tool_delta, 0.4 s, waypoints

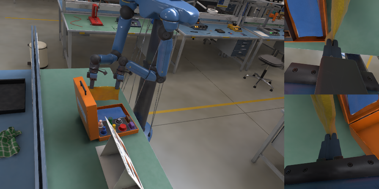R -208 997 1459, -3 99 -17, 24 -16 -96, 2. L -17 997 1505, -8 99 -14, -23 12 97, 2. Base. Camera 1978, 11 56 82, 98 -18 0

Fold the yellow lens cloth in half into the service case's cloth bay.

R520571508498503482499 L482459502505497483498 B500500500
